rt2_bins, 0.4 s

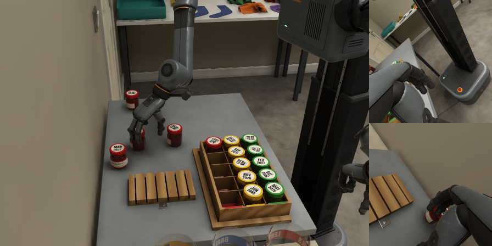R 641 -67 118, -1 0 -100, 99 12 -1, 63, tips 16 7 124, 27 86 125, 6 86 125, -13 40 67. L 262 441 129, 0 0 -100, 30 95 0, 60, tips 16 -8 124, 27 -85 125, 6 -85 125, -13 -40 67. Camera 956 889 793, -36 -77 -53, -91 42 0

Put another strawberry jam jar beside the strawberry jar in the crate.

0 191 106 119 129 127 102 87 128 128 128 128 128 128 128 128 128 128 128 128 128 128 128 128 128 128 95 128 128 128 128 128 128 128 128 128 128 128 128
